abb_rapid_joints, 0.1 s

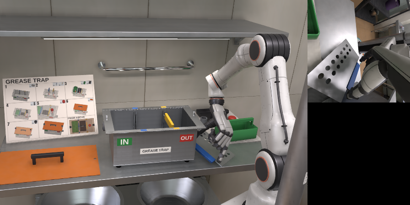R joints 24 22 106 -24 95 100, 474 -133 61, 20 48 -86, -91 -22 -34, 88, tips 21 -7 177, 21 141 179, 9 62 106, -14 57 94, -30 56 84. Torso joints 518. Base. Camera -352 786 761, 74 -55 -38, -58 -81 5
MoveAbsJ [23.6,22.4,105.6,-24.4,94.8,100.4], vmax, fine, tool0;
g_MoveTo 87.5;
Set_thumb [21.1,-7.3,176.8];
Set_index [21.4,140.9,178.5];
Set_middle [8.8,62.1,105.5];
Set_ring [-14.2,57.0,93.9];
Set_little [-30.4,55.7,84.4];
Set_torso [517.9];
Set_base [0.0,0.0,0.0];

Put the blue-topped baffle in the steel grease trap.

MoveAbsJ [23.4,22.6,105.8,-23.9,94.0,100.9], vmax, fine, tool0;
g_MoveTo 87.2;
Set_index [21.5,141.0,178.5];
Set_middle [8.8,62.1,105.6];
Set_ring [-14.2,57.0,94.1];
Set_little [-29.9,55.8,84.2];
